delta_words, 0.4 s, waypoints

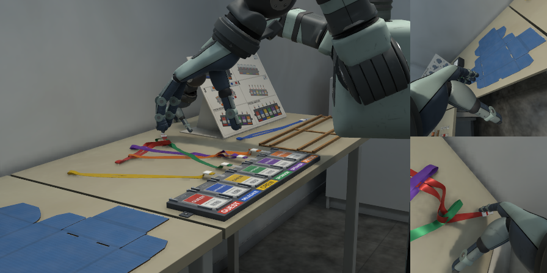R -103 391 1662, 8 100 -6, -75 10 66, 81, tips 12 -24 97, 20 93 103, 3 120 94, -8 33 56. L -10 157 715, 0 100 0, 98 0 -20, 81, tips 13 10 103, 18 -89 104, 3 -90 105, -11 -90 102. Base. Camera 427, 0 24 97, 100 2 0

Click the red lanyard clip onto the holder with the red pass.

R left 1 near 1 tipaway 0t500500500i500500500m500500500r500500500 L right 0 tipaway 0 B500500500
